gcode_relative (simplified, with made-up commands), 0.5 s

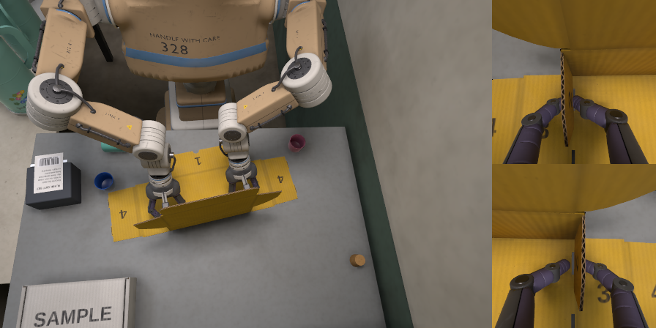R 500 -135 18, 48 -1 -88, 8 -99 6, 13, tips 0 -14 143, 0 16 146. L 472 105 19, 46 13 -88, 16 -99 -7, 0, tips 0 3 143, 0 -9 146. Base. Camera 696 -19 960, -33 14 -93, 13 99 10

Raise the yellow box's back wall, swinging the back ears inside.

T1 G91 G1 X-47.6 Y-9.9 Z68.5 A1.7 B2.8 C1.1 S19.5
T1 M100 (thumb) 0.0 2.6 0.1
T1 M100 (index) 0.0 -1.6 -0.5
T2 M100 (index) 0.0 0.3 -1.1
